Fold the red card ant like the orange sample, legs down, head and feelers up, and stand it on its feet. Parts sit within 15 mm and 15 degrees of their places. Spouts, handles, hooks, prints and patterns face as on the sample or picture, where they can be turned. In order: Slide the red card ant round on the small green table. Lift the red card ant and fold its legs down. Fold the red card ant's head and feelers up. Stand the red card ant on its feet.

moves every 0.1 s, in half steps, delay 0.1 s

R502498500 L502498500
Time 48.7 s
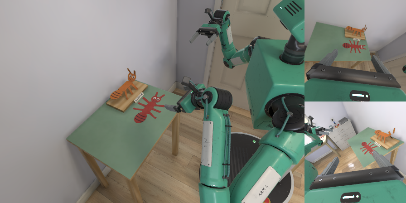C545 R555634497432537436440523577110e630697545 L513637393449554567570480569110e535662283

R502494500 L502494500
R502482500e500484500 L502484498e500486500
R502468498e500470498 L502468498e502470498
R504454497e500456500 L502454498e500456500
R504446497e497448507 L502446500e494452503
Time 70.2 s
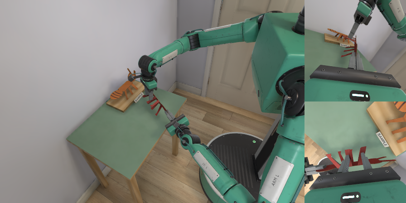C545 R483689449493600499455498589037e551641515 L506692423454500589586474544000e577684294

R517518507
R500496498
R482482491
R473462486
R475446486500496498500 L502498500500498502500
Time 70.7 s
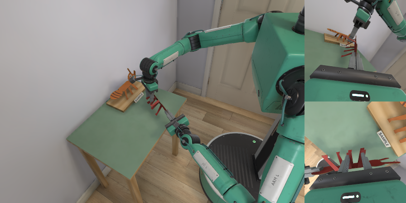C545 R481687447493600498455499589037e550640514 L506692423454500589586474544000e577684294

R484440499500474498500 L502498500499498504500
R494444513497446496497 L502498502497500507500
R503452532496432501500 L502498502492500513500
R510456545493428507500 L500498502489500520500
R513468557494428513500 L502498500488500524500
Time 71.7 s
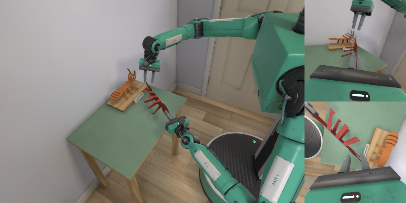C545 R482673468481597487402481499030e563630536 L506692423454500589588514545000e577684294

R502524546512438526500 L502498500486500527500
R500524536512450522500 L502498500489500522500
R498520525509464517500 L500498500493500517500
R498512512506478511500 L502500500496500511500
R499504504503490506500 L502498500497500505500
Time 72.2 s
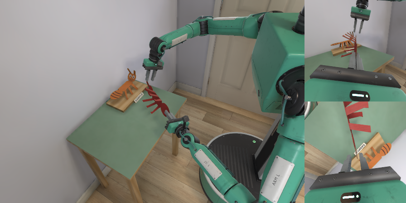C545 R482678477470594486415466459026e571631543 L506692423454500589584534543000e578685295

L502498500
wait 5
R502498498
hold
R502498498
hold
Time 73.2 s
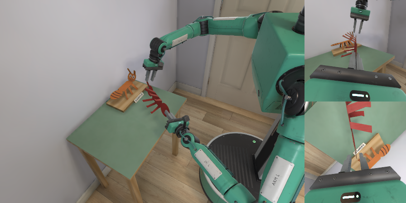C545 R482678477469594486416466458026e571631543 L506692423454500589584534543000e577685294

hold
R498506498
R493518497
R487538494
R480554491
R480562489
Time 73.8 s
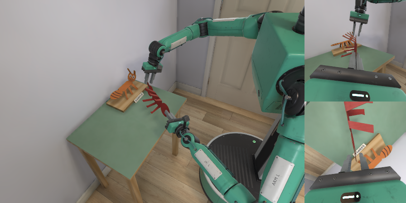C545 R478688476469594486416466458026e569634541 L506692423454500589584534543000e577685294

R482560491
R488544492
R493526497500502500481
R504514501496512499500
R515508506491526497500
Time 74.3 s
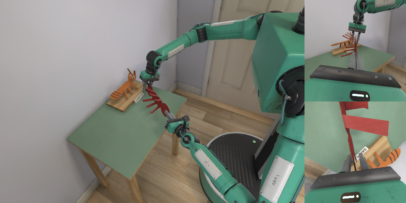C545 R476697475470594486414466461005e568639537 L506692423454500589584534543000e577685294

R528508508487542494500
R538510508482556491500
R543512505480564489500
R545510501480568491500
R543510493480566491500
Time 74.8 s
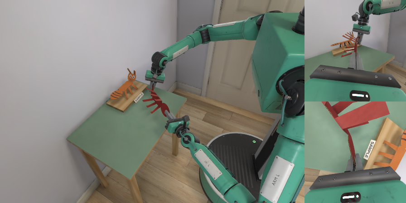C545 R486700476469594486406472519005e575644541 L506692423455500589584534543000e577685294

R542510487478568489500
R541508481478568489500
R541506477478568489500
R538506471478568489500
R531504468478566489500
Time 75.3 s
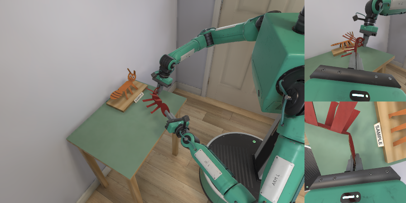C545 R495702471469594486430488570005e582652541 L506692423454500589584534543000e577685294

R528502463480568489500
R524500460480568489500
R519496456478568491500
R513496457478566491500
R508494462482560491500
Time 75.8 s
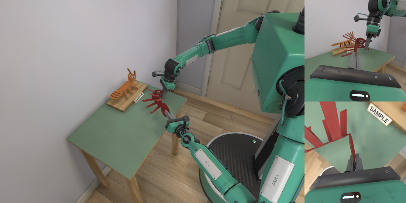C545 R501703459469594485488511599005e583662534 L506692423454500589584534543000e577685294

R503494469485552492500
R502498488485546492500
R499498506485546492500
R495498517485552492500
R489498520483558493500
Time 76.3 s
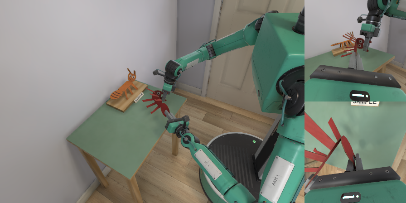C545 R500702459469594486535525591005e584668529 L506692423454500589584534543000e577685294

R483496521480560491497
R479494520480558491500
R478494516482554491506
R476492512485550492500
R479492510489540494500
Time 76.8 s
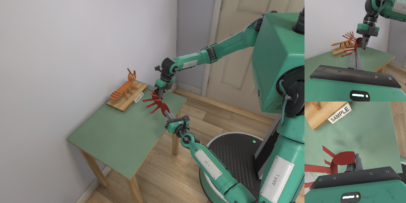C545 R494701463470594485575533557004e584673524 L505692423454500589584534543000e577685294

R487494506493524497500
R497498505502492502500
R505500507511464506526
R517498519518448509500
R525490528518444509507
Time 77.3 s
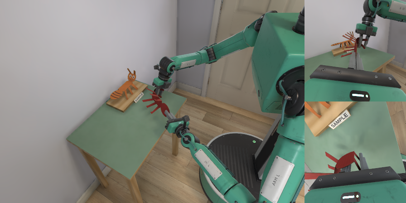C545 R495701467469594486560531574032e584670527 L506692423454500589584534543000e578685294

R527470528515452508500
R524450522511464506500
R523436516507478503500
R524432512504488501500
R520442509
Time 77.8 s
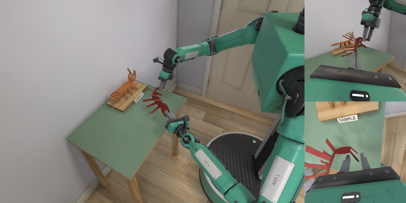C545 R501688471469594486539526588032e586662536 L506692423454500589584534543000e577685294

R513456508e497492505
R509478503
hold
hold
hold
hold
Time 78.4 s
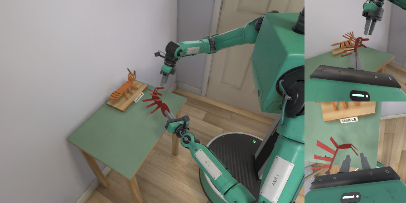C545 R502683472469594486539526588032e586661537 L506692423454500589584534543000e577685294

R502488500500500500503 L502498500503500493500
R502476502500500500509 L500498502510500484500
R507456505 L500498502517500471500
R516440512500500500510 L499500504523500456500
R532430521 L499500506529500442500
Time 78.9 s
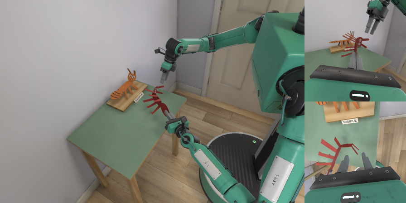C545 R505673474469594486539526588051e585658539 L505692424454500589589505546000e577685295

R546430531500500500507 L499500506534500436500
R553442536 L499502506536500433500
R550458534 L499504506536500433500
R536474524 L499506506536500433500
R525486514 L499508506536502433500
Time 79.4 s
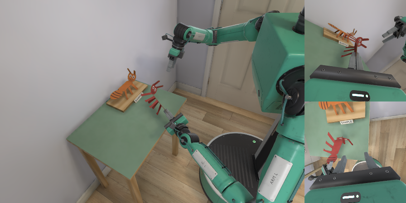C545 R515662481469594486539526588058e592652547 L505693425454500589575446539000e576686296

R513494506 L497512507535502431500
R504498501500500498503 L497514507534500434500
L499514506534500434500
L499518506534500434500e484496503
R502498500 L499518504531500440500e480494503
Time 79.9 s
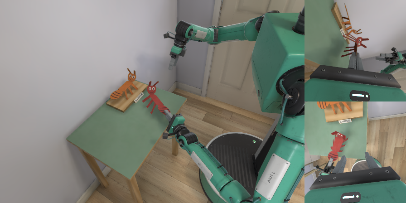C545 R517661482470594485539526588061e593651548 L504697427454500589526404513000e574685298

L498520502528500447500e484494503
L500520502517500469500e488496504
L500520500506500489500e493500505
hold
L502502500
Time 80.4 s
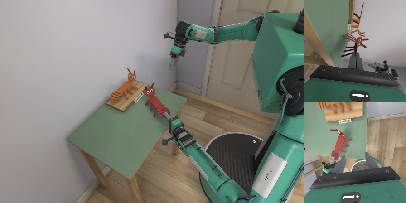C545 R517661482470594486539526588061e593651548 L503702428454500589501400500000e572685299

L502498500
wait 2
L502498498500500500526
hold
L502498500
hold
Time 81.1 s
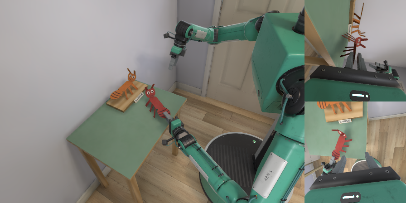C545 R517661482470594486539526588061e593651548 L503702428454500589501400500027e572685299

L503498493
L510498484
L520498464
L533500442
L540500424500500500535
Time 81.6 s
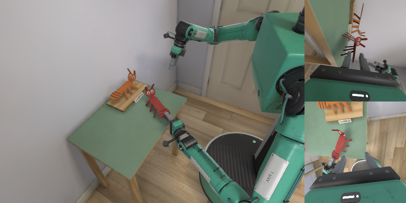C545 R517661482470594485539526588061e593651548 L507702421454500589501400501027e575682292

L542498422
L536498433500500500540
L525498455
L514498477
L507498491
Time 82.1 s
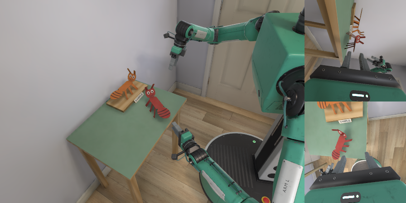C545 R517661482470594486539526588061e593651548 L515702406454500589501400501039e582674279

hold
hold
hold
hold
hold
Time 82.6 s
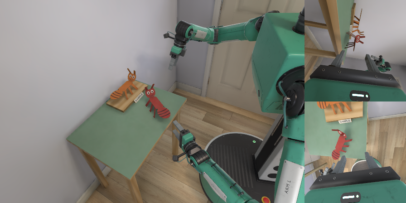C545 R517661482470594486539526588061e593651548 L515702406454500589501400501067e582674279

hold
hold
hold
hold
hold
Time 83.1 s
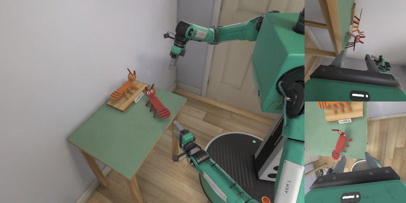C545 R517661482470594486539526588061e593651548 L515702406454500589501400501067e582674279

done
